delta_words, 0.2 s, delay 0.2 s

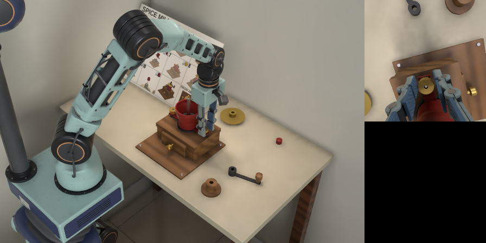R 83 1121 1259, 0 100 -1, -69 -1 -73, 30. Base. Camera 1240, 0 66 75, 100 0 0

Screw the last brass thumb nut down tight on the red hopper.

R left 2 away 4 ccw 8
